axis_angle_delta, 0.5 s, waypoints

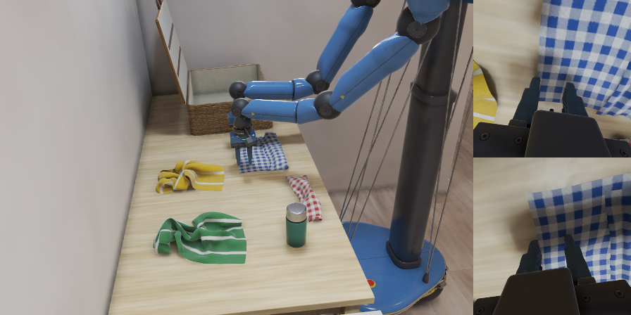R 568 -205 31, 0 0 -100, -100 0 0, 34. L 573 -36 31, 0 0 -100, -100 0 0, 34. Base. Camera 675 1417 926, -4 -86 -52, -99 9 -6

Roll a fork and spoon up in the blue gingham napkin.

right position: 0.0 0.1 -1.6; rotation: 0.01 0.15 0.99 0.5
left position: 0.2 -0.1 -1.6; rotation: 0.00 -1.00 0.00 0.8
base: 0.0 0.0 0.0
